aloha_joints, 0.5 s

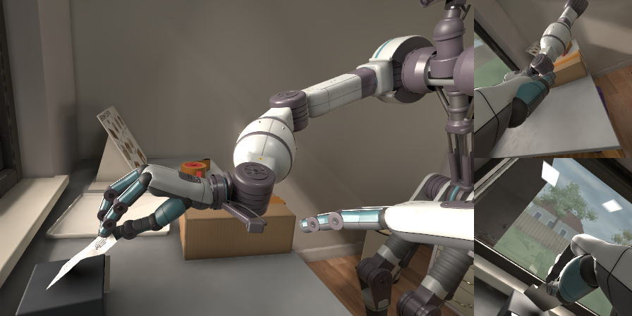R joints 95 -1 -96 54 -22 -58 107, 1013 200 941, 79 1 -61, 61 2 79, 0, tips 21 49 152, 30 64 154, 6 63 154. L joints 81 71 -60 84 124 -67 -72, 698 460 953, 6 -17 -98, -32 93 -18, 35, tips 72 -128 92, 38 -177 120, 6 -190 126. Torso joints 467. Base. Camera 972 653 1177, -32 -91 -25, -95 32 7
[1.411, 1.240, -1.048, 1.460, 2.167, -1.162, -1.253, 0.30, 0.072, -0.128, 0.092, 0.038, -0.177, 0.120, 0.006, -0.190, 0.126, 1.661, -0.018, -1.667, 0.949, -0.389, -1.014, 1.863, 0.00, 0.021, 0.049, 0.152, 0.030, 0.064, 0.154, 0.006, 0.063, 0.154, 0.467, 0.000, 0.000, 0.000]

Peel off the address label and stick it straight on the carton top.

[1.411, 1.239, -1.048, 1.460, 2.166, -1.162, -1.253, 0.29, 0.072, -0.128, 0.092, 0.038, -0.177, 0.120, 0.006, -0.189, 0.126, 1.709, 0.006, -1.639, 1.010, -0.335, -1.027, 1.798, 0.00, 0.022, 0.055, 0.150, 0.029, 0.059, 0.152, 0.006, 0.061, 0.152, 0.467, 0.000, 0.000, 0.000]
